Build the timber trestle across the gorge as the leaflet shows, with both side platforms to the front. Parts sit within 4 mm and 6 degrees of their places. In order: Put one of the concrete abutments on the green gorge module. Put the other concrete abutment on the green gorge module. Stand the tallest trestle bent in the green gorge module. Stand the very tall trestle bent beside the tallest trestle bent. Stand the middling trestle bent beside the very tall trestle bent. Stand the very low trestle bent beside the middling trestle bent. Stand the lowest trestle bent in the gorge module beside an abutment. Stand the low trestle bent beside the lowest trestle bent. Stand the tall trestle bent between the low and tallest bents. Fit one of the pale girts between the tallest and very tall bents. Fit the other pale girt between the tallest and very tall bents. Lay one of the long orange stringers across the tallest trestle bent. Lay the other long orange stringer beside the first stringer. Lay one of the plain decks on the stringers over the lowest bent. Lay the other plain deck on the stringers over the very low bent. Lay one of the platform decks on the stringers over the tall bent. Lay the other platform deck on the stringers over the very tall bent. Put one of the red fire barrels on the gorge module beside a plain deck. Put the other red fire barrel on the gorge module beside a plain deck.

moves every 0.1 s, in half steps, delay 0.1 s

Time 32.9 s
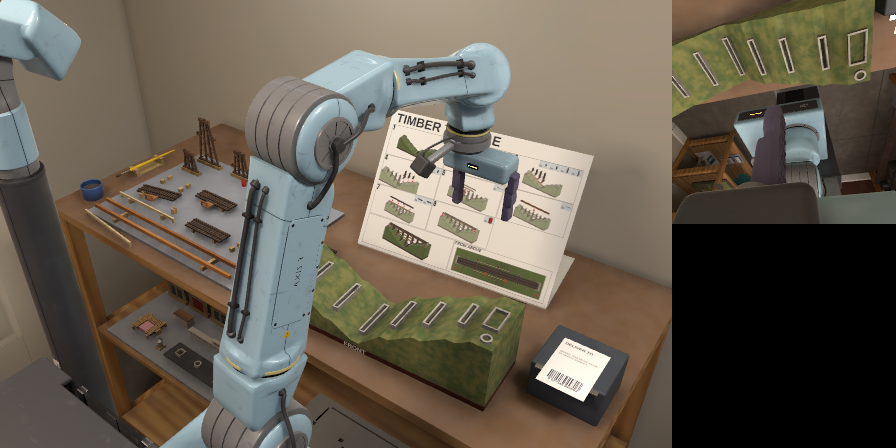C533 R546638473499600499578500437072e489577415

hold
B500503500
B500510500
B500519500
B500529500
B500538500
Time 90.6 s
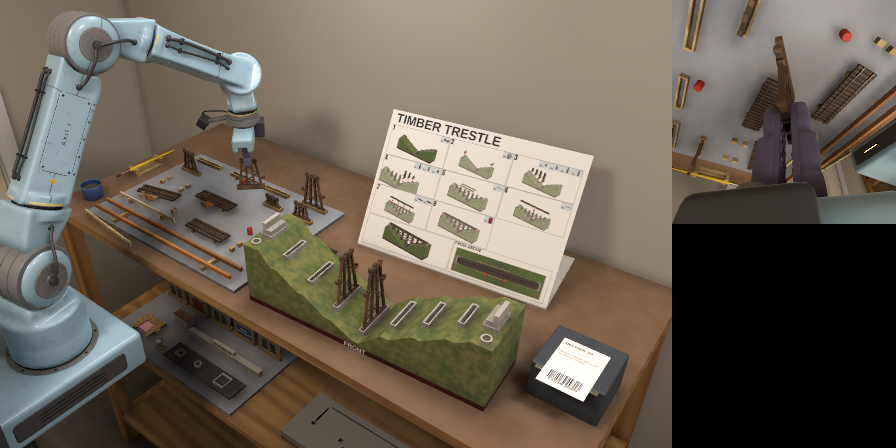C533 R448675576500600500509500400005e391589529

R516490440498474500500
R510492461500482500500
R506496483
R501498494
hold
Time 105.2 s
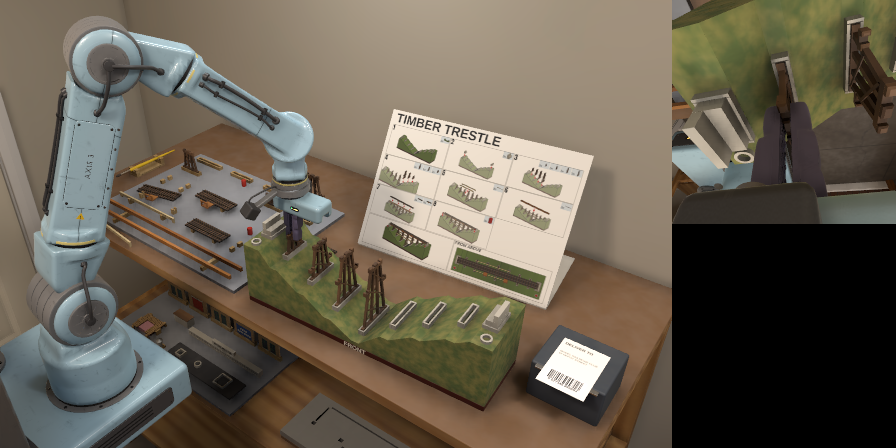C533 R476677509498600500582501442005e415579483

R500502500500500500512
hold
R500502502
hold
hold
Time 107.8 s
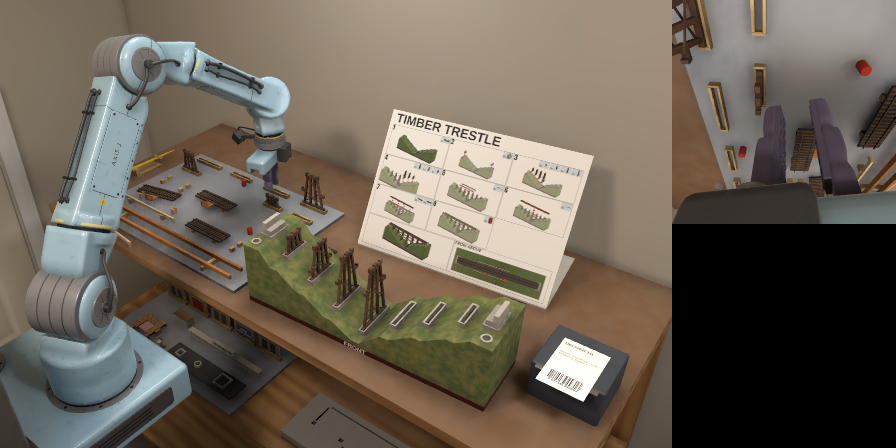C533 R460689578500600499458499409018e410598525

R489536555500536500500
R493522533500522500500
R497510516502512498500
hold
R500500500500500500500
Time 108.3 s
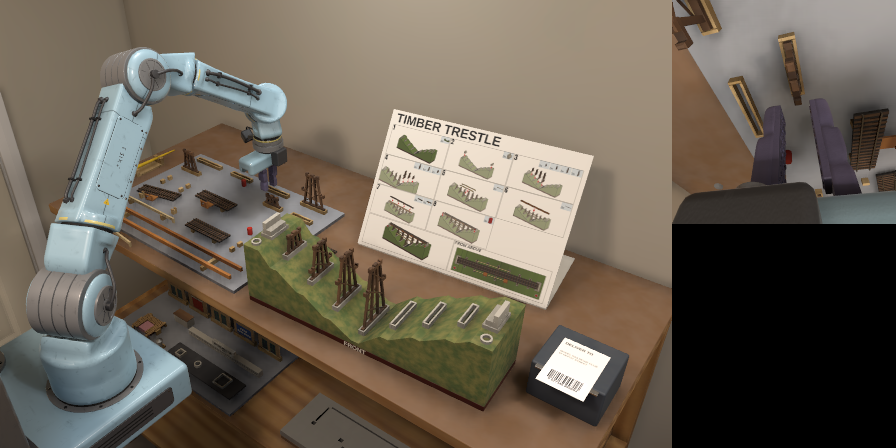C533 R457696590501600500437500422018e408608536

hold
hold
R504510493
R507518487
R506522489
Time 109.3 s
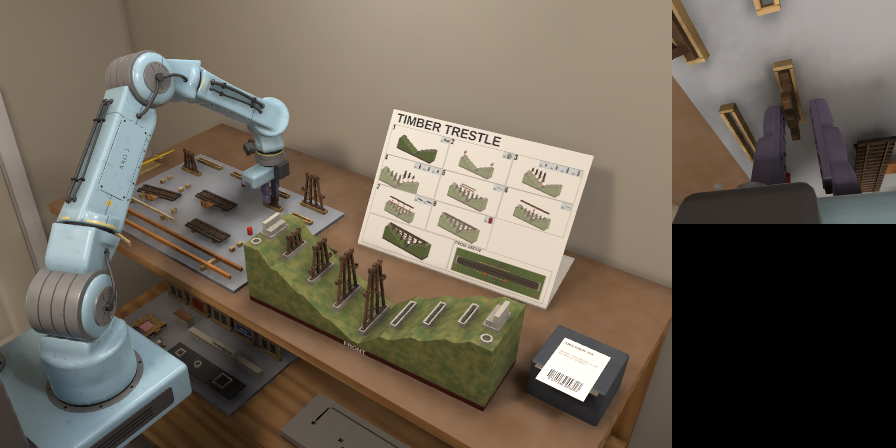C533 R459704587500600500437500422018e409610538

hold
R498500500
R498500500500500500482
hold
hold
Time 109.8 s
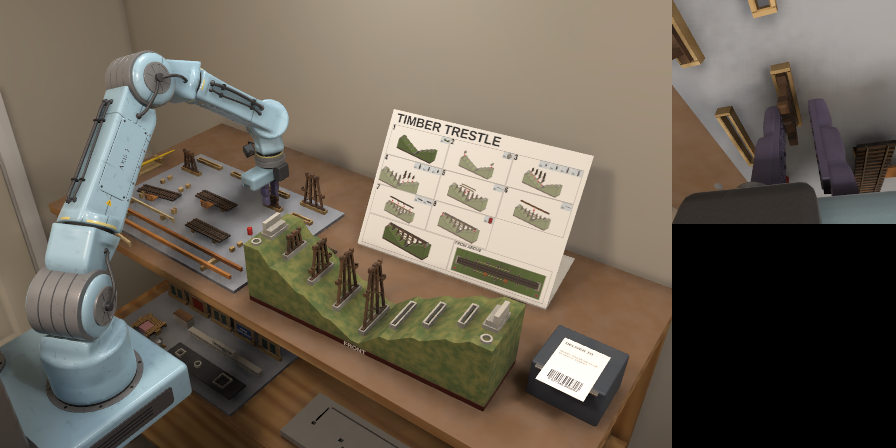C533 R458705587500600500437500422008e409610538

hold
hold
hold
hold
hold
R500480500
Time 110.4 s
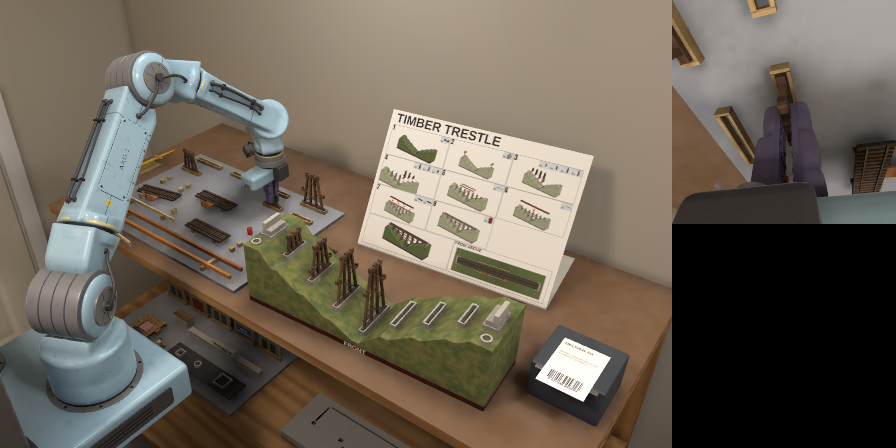C533 R458705587500600500437500422005e409610538

R503460496
R511452484500492500500
R525456466500486500500
R543460441502478500500
R554462423502472500500
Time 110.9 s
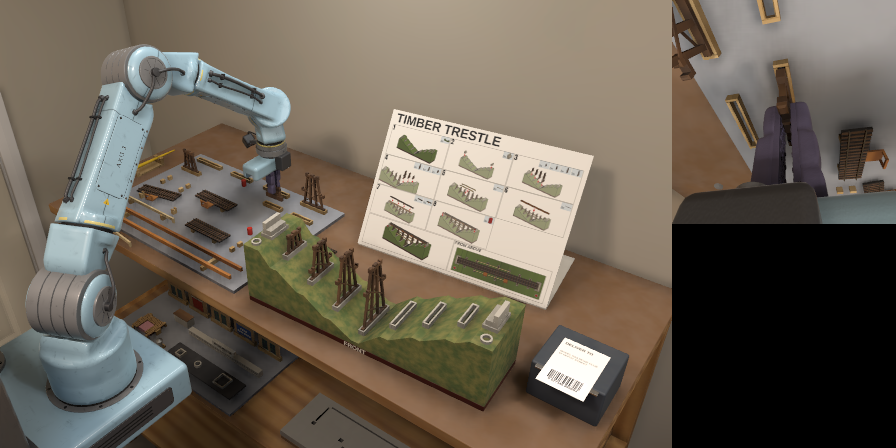C533 R461695583500600500442500419005e410605533

R560466416500470498500
R563468413500468498500
R561470410500468498500
R561472412500468498500
R562472415500468498500
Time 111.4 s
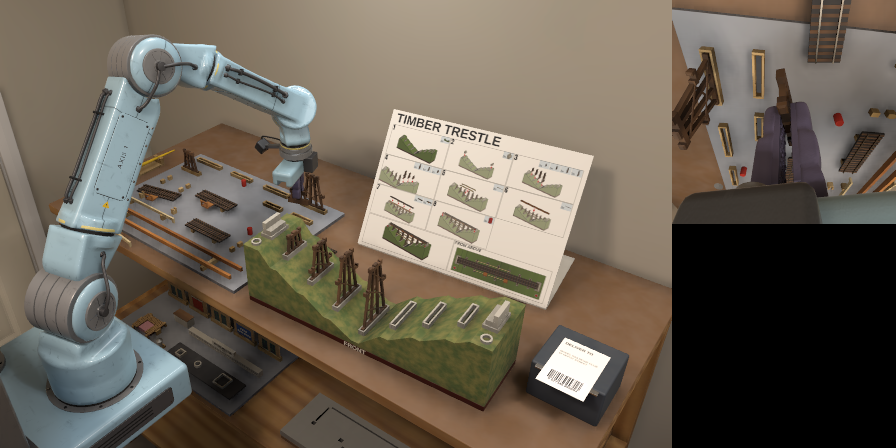C533 R477686560501600502467502406005e419595517

R563472413500470498500
R563472411500468498500
R561472412500468498500
R563474413500470498500
R563472413500468498500
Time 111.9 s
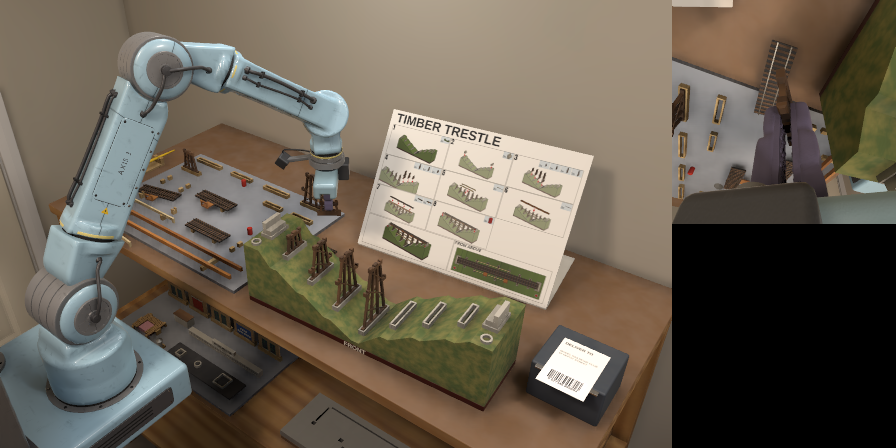C533 R494679537501600503497503400005e428591503

R561474412500468498500
R561476412500468498500
R563478411500468498500
R563478411500470498500
R563480411500470498500
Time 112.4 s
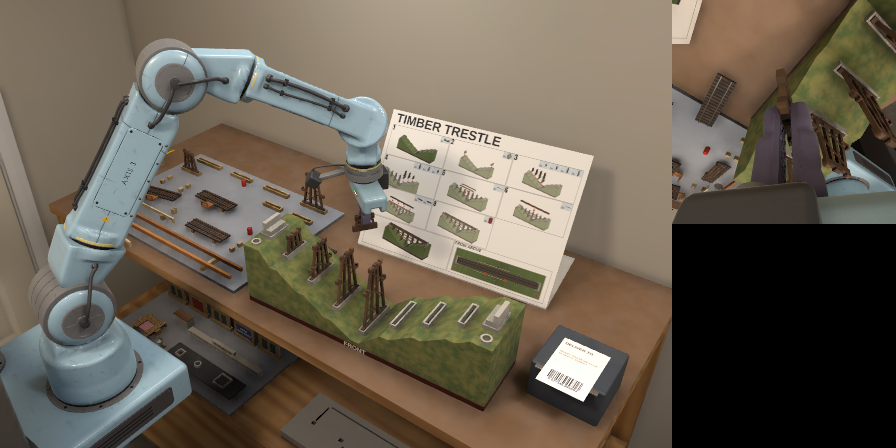C533 R511672512501600504527504404005e437590490

R561484410500468498500
R563488411501468496500
R563490411499468496500
R563494411498468498500
R563498411500468498500
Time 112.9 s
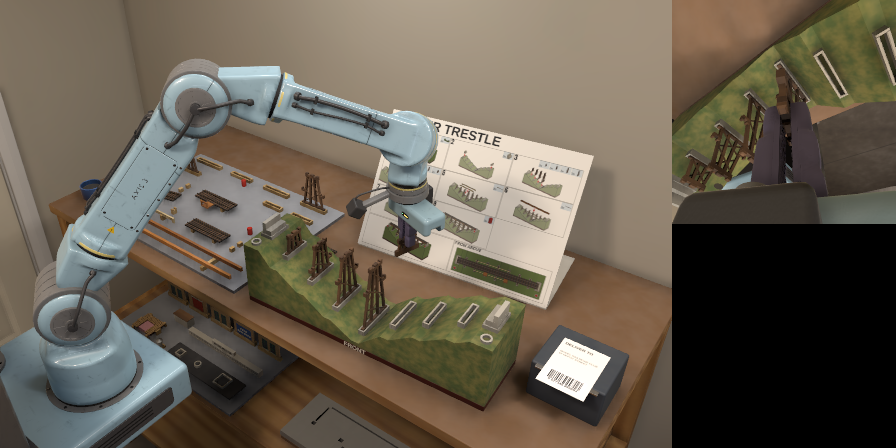C533 R529667488502600505555503416005e449595478

R563504409503470496500
R561508410501470496500
R557512420501472496500
R546518434500476498500
R529524457500484498500
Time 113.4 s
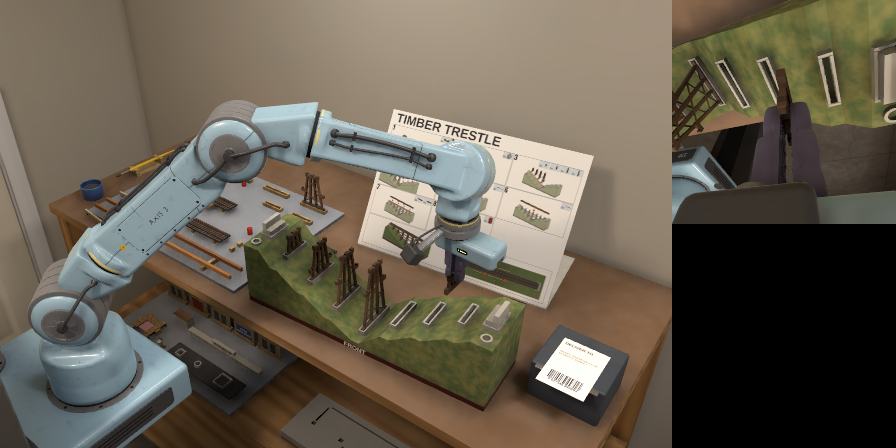C533 R547669462502600507578502437005e466609462

R514526482498492498500
R503516496
hold
hold
hold
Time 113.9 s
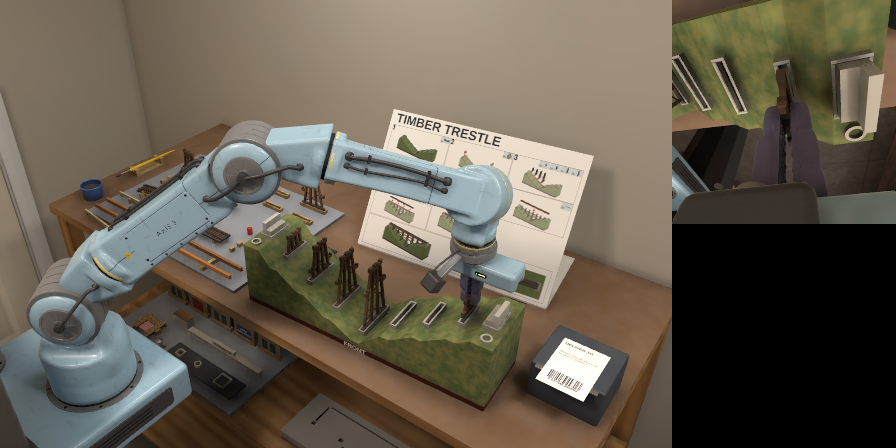C533 R550674458503600507581501442005e467611461

R500506500
R500512500
R500510500
R500506500
R498502498500498500500
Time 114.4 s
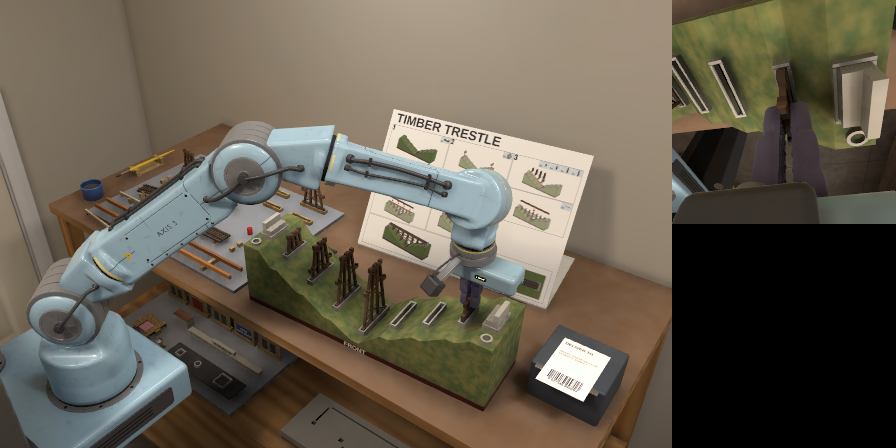C533 R550675458503600507581501442005e468611461

R499504496500498502500
R498506498495500505500
R500508502488500508500
R502510502491500506500
R502512500495502503500
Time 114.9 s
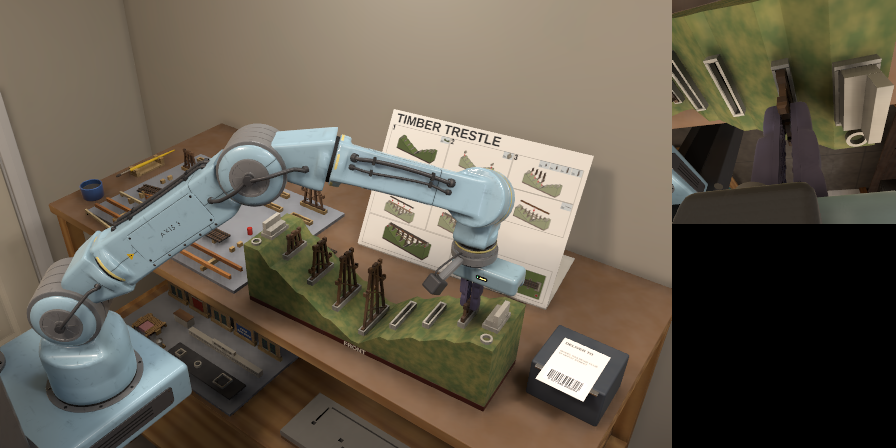C533 R550676458499600501582501443005e469613463

hold
R500502500
R500500500500500500500
hold
R500500500500500500512
hold
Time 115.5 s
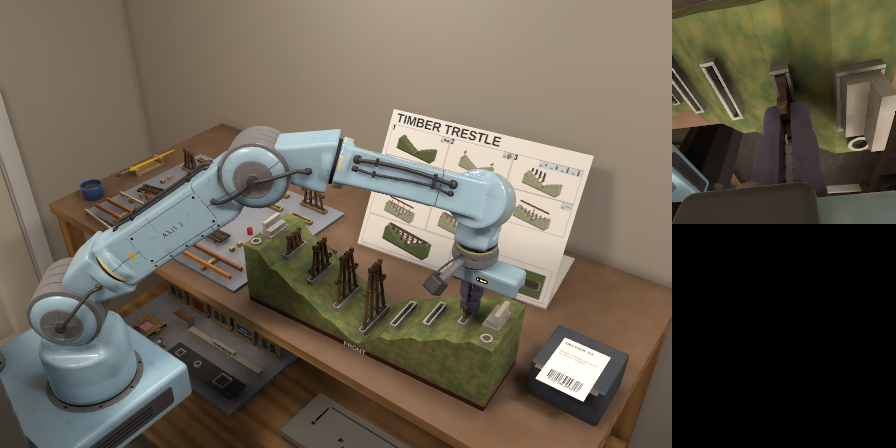C533 R550678458498600500582501442005e470614463

R500500502
hold
hold
hold
R498500502
R495494503
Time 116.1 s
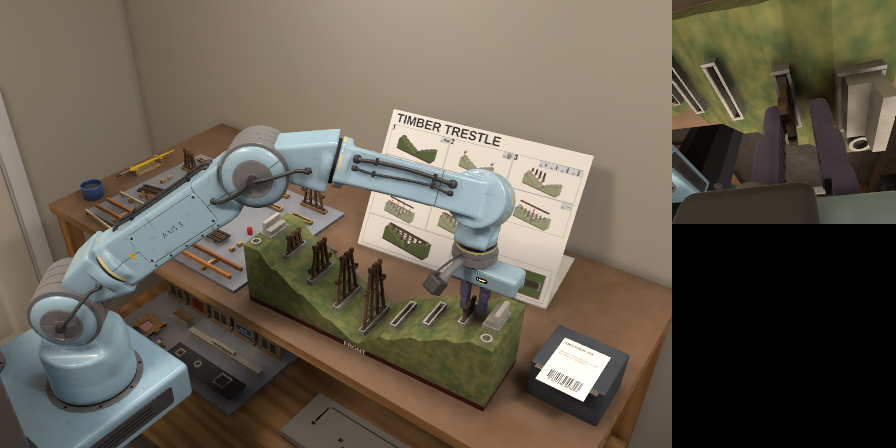C533 R550678458498600500582501442018e470614464

R495474503
R495454503
R490452510500502500500
R481464523500506500500
R462480547500512500500
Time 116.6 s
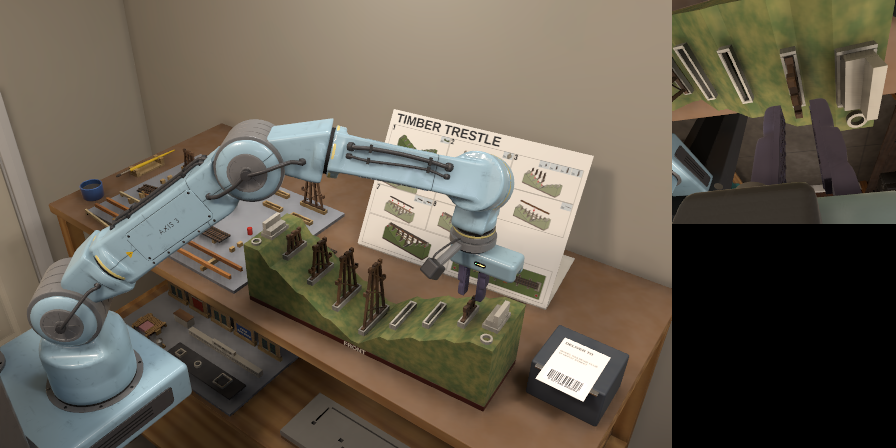C533 R548670459499600500581501442018e468611464

R443492570500518500500
R433500580500522500500
R432506582500522502500
R432508584500522502500
R432508584500522500500e445466548
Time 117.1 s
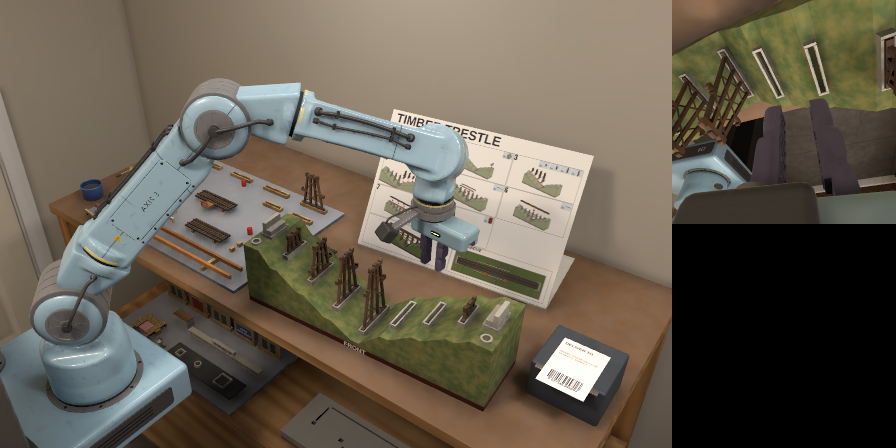C533 R533668477498600500570501429018e454599474

R430508584500522500500
R432510586500520500500
R432510582500520500500
R432510582500522500500
R432508584500522500500
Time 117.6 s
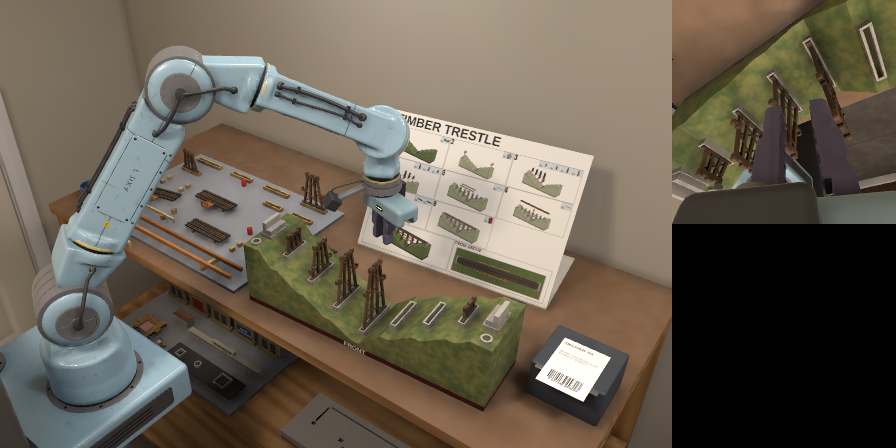C533 R514670500499600500554501416018e439590485

R432510584500522502500
R432510582500522502500
R432510584500522500500
R430508582500522500500
R430510584500522500500
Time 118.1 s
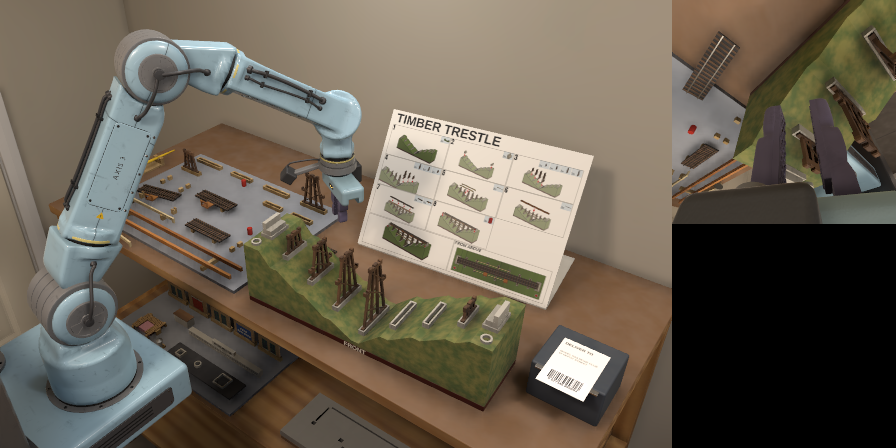C533 R495673523499600500535500406018e428587494

R430510584500522500500
R432510582502520500500
R432510582502522500500
R430512584500522502500
R430510584500522502500
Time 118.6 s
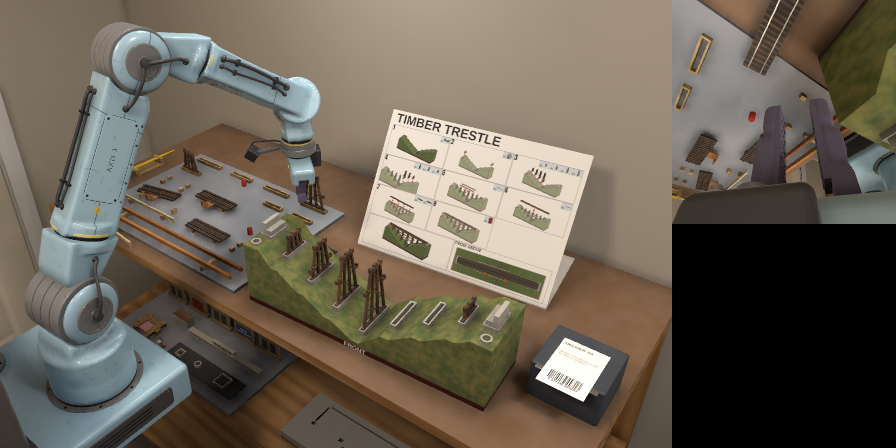C533 R476676546500600500515500401018e418587502

R432510582500522500500
R432508584500522500500
R432510584500520500500
R432510582502520500500
R430510582502522500500
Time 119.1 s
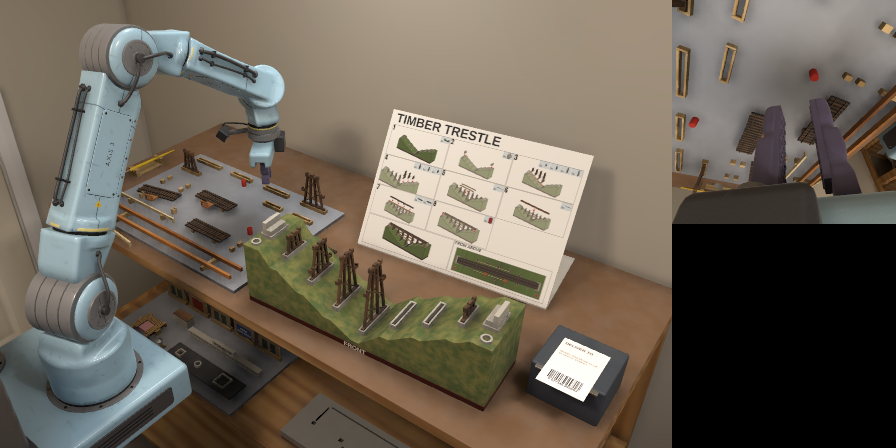C533 R457678569500600499494499400018e410590513

R430510584500522500500
R430510584500522500500
R430510584500522500500
R432510582500522500500
R432510584502522502500
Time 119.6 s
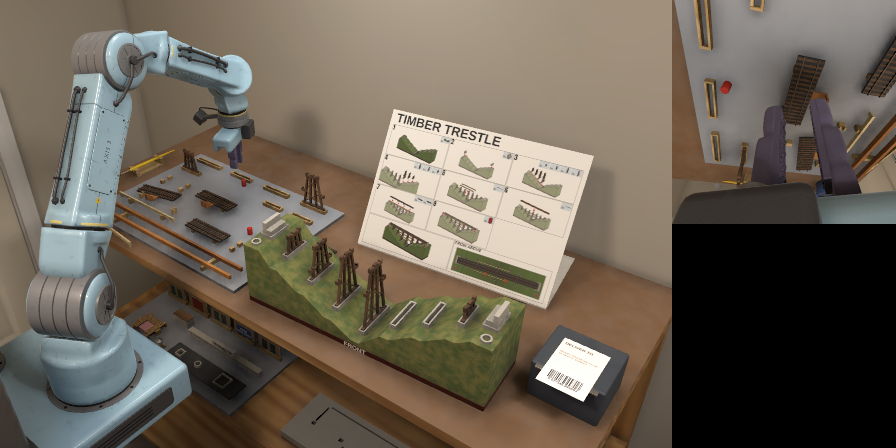C533 R438681591500600500473500404018e401597526

R432510582502522500500
R432510582500522500500
R430512582500520500500
R432514582502520500500
R432514582502522500500
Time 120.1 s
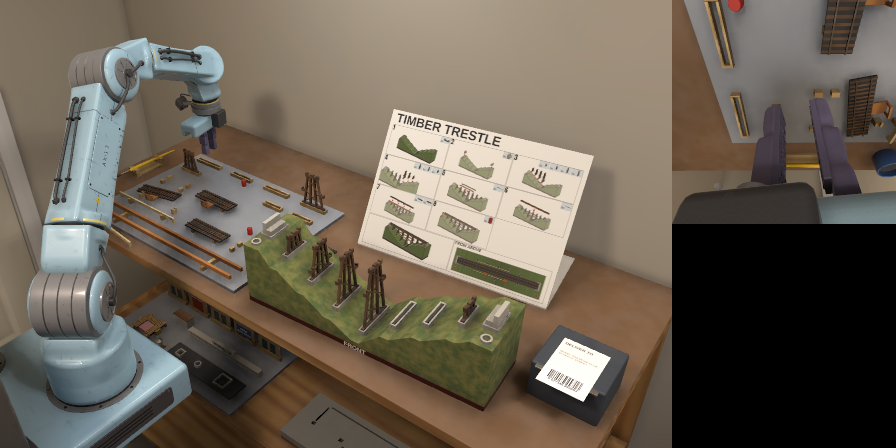C533 R419684614500600499454499411018e392610541

R437518577500520500500
R443520568500518500500
R459518549502514500500
R476516530502508500500
R491510513
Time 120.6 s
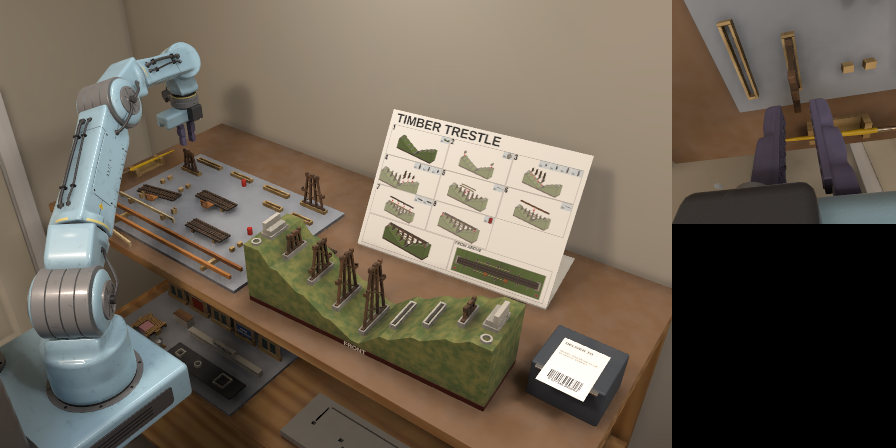C533 R402689633500600500439500421018e387630553

R497502504500502500500
hold
R502500500
R502502498
R504508493
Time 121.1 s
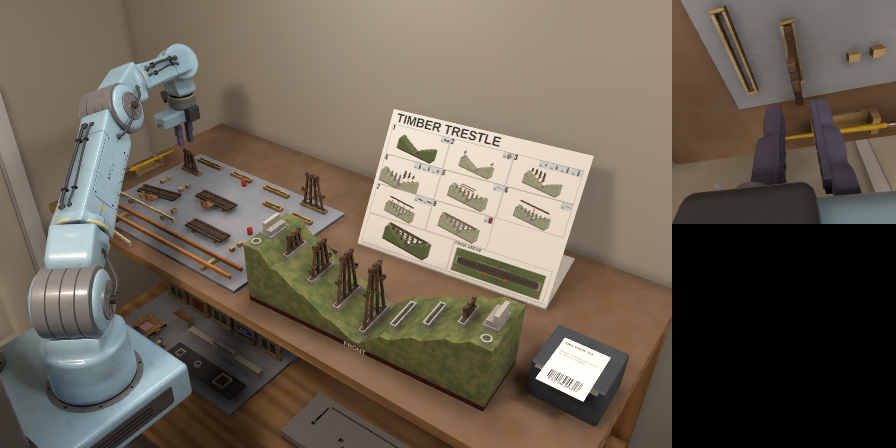C533 R401690635500600500437500422018e387633555

R502514488
R502520490
R504524493
R501526496
R498522498
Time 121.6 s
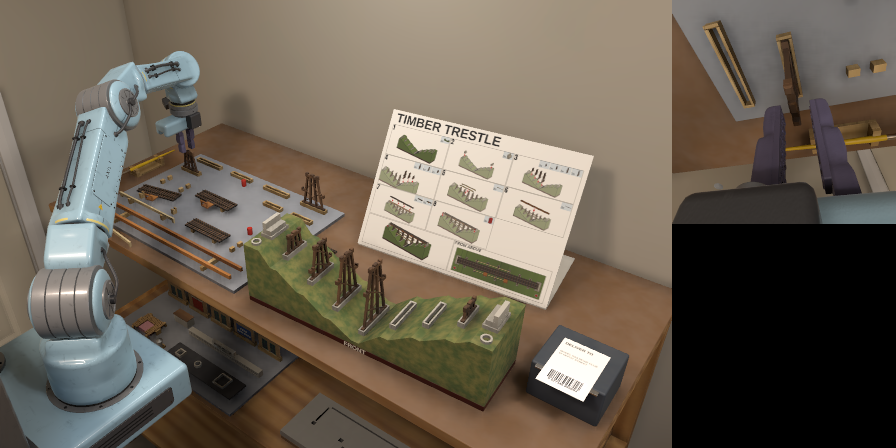C533 R402694633500600500437500422018e386630554

R498514498
R498506498
R498502498
hold
hold
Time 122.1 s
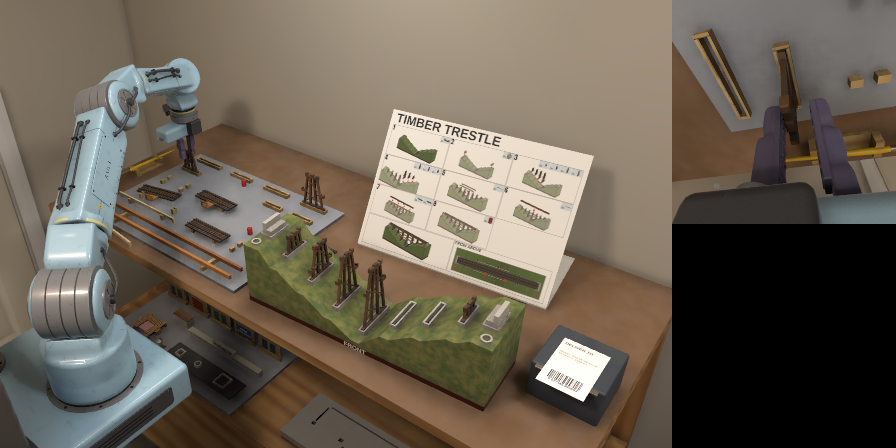C533 R402698632500600500437500422018e385631554

R500500500500500500482
hold
hold
hold
hold
